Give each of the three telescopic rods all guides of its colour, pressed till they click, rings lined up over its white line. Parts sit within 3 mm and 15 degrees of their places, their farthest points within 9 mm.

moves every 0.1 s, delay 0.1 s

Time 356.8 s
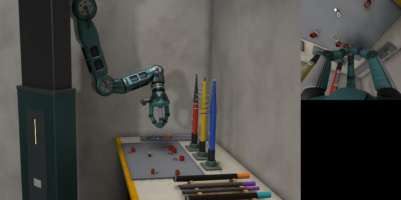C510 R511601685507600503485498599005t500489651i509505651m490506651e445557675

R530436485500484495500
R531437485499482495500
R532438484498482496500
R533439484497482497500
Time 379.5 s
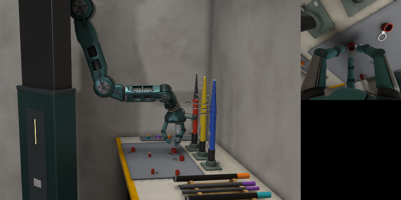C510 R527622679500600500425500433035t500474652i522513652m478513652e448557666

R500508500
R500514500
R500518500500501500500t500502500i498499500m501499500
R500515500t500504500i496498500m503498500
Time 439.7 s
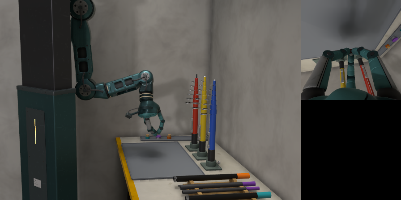C510 R506606668534591525535463586005t500489652i510506651m491505652e428560665

R516469514523539489500
R516469514524539490500
R517469514525538491500
R517468514525538493500
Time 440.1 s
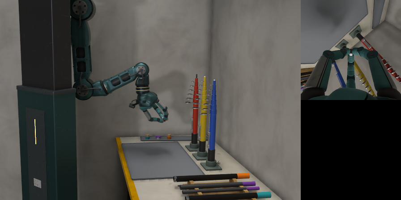C510 R513592674564573525563432536005t500489652i510506651m491505652e426560665

R517468515525537496500
R518467515526536498500
R519465514526536500500
R519465513526536504500i491495495
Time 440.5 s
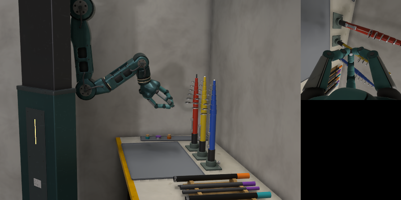C510 R521577680578562510562427472005t500489652i510506651m491505652e429560665

R519464513526535506500
R519464513526535508500
R519463513526535510500
R520463513525534512500
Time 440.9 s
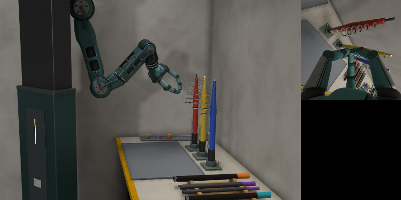C510 R529561686572569495538453420005t500489652i510506651m491505652e443558667

R520463512525534514500
R521463511524535517500
R523465511522534519500
R525468511520534522500
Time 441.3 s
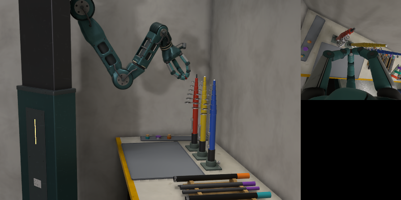C510 R538545691550586490497491400005t500489652i510506651m491505652e467549672

R526472511517533524500
R527482509513530525500
R526493507510526524500
R517503505507517516500
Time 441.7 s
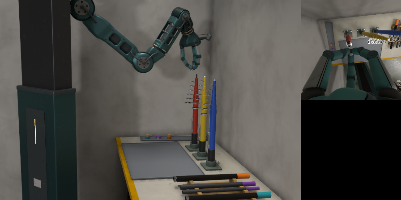C510 R549536696512599497452503412005t500489652i510506651m491505652e489531675

R508508502503509508500
R502508500
R500505500
hold
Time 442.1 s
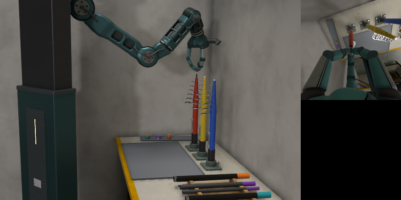C510 R552538697499600500441500419005t500489652i510506651m491505652e494525675

hold
hold
R499501499
R499503499
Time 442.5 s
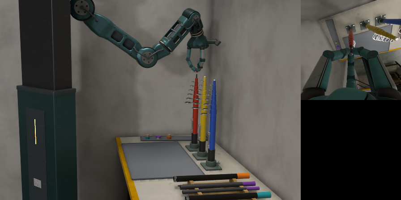C510 R552539697500600500441500419005t500489652i510506651m491505652e493525675

R499504500
R500505500
R500505500
R500505500
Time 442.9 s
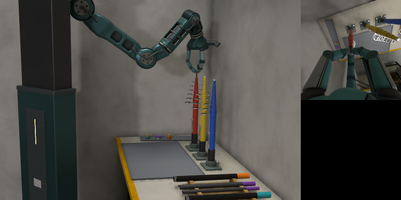C510 R552541696500600500442500419005t500489652i510506651m491505652e492526675

R500504500
R500503500i491496496m511495494
hold
hold
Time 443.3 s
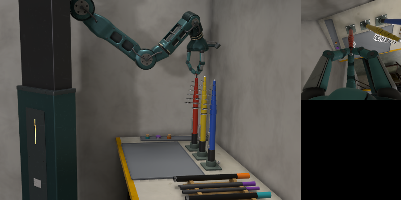C510 R552542696500600500442500419005t500489652i510506652m491505652e492527675

hold
R500501500t500506497i493497497m508497496
R500502500t500505498i495498498m507498497
R500505500t500504498i496499498m505498497
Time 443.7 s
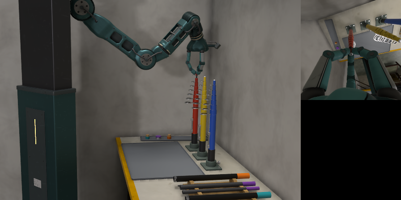C510 R552543696500600500442500419005t500489652i510506652m491505652e492527675

R500506500t500503499i497499499m504499499
R500506500t500501499i499500499m501500499
R500504500t500499500i501500500m500500499
R500501500m499500500
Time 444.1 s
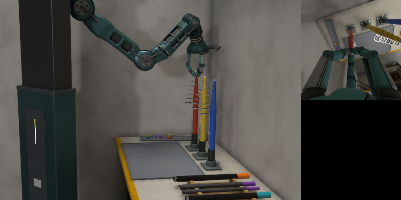C510 R552545697500600500442500419007t500488652i511506652m490506652e491529675

R500498500t500498500i502501500m499501500
R500491500t500498500i502501500m498501500
R500486500t500496500i503502500m497502500
R500489500m496502500
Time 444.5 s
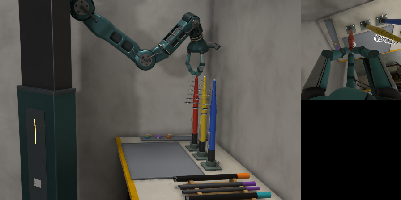C510 R552543697500600500441500419011t500486652i512507652m489507652e491528675

R500494500t500502500i498499500m502499500
R500497500t500504500i496498500
R500497500
Rt500504500i496498500m504498500
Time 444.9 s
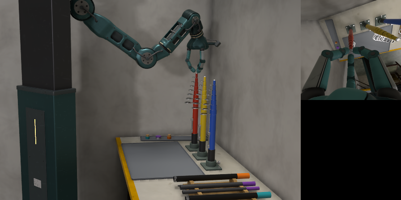C510 R552540696500600500442500419009t500487652i512507652m489506652e493526675

Rt500504500i496498500m504498500
Rt500504500i496498500
Rt500504500i495497500m504498500
Rt500504500m504498500
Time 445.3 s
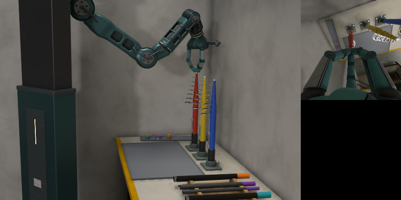C510 R552540696500600500442500419001t500491652i508505653m492505652e493526675

R500502500t500502499i496498498m503498498
R500505500t500504498i495497497m504497497
R500508500t500504498
R500510500m505497498
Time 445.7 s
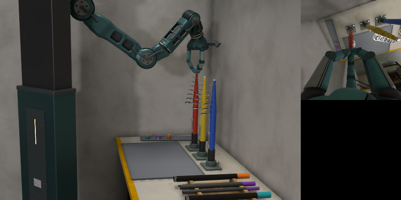C510 R552541696500600500442500419000t500492653i507504653m493504652e492526675

R499512500
R499518500m504498499
R501521500
R501523500
